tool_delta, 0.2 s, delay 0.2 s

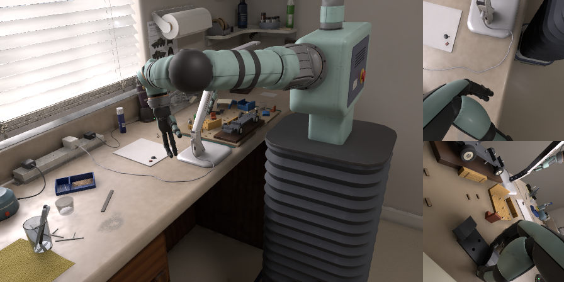R -29 589 1563, -19 98 6, -28 0 -96, 21, tips 13 17 104, 12 64 105, 5 37 61. L -115 441 908, 39 57 -72, 27 -82 -50, 81, tips 13 10 103, 18 -89 104, 3 -90 105. Base. Camera 612, -2 43 90, 100 4 0

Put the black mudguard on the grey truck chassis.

R505499478498503503484t502512497i501486498m500500496 L500500500 B500500500
